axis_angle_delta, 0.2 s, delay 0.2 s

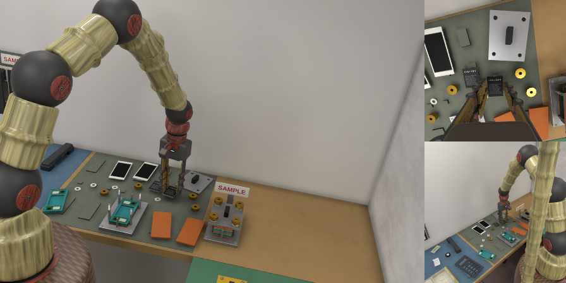R 617 -11 42, 0 0 -100, 19 -98 0, 39. Base. Camera -430 -691 883, 78 41 -47, 52 -85 12

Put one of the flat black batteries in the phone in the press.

position: -7.2 1.8 5.0; rotation: 0.00 -0.01 1.00 4.1; gripper: 3.6
base: 0.0 0.0 0.0
